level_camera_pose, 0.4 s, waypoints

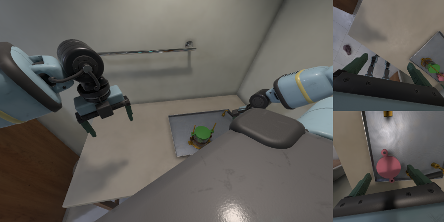R 395 536 391, 0 100 -1, -30 1 95, 100. L -176 316 251, 0 100 0, 84 0 54, 110. Base. Camera 1408, 0 71 70, 100 0 0
R599634348500600499470501595100 L456579313500600500584500554110 B500500500

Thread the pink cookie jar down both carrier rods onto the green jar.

R600646348500600500469500595100
